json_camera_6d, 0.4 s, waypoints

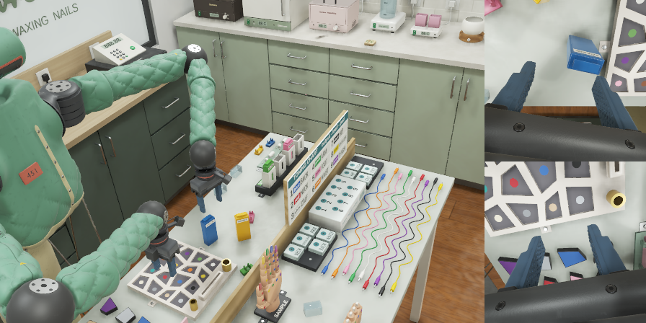R -233 323 1497, 8 82 57, 85 24 -47, 50. L -108 145 1716, 9 82 57, -71 46 -54, 66. Base. Camera 1246, -9 -82 -57
{"right": {"position": [-0.233, 0.323, 1.497], "rotation": [0.515, -0.523, 0.679, 0.853, 0.235, -0.466], "gripper": 0.050}, "left": {"position": [-0.108, 0.145, 1.716], "rotation": [0.703, 0.356, -0.616, -0.706, 0.455, -0.542], "gripper": 0.066}, "base": [0.000, 0.000, 0.000]}

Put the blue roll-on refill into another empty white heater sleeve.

{"right": {"position": [-0.234, 0.322, 1.497], "rotation": [0.514, -0.524, 0.679, 0.854, 0.235, -0.465], "gripper": 0.050}, "left": {"position": [-0.124, 0.175, 1.710], "rotation": [0.701, 0.356, -0.618, -0.708, 0.448, -0.545], "gripper": 0.066}, "base": [0.000, 0.000, -0.001]}
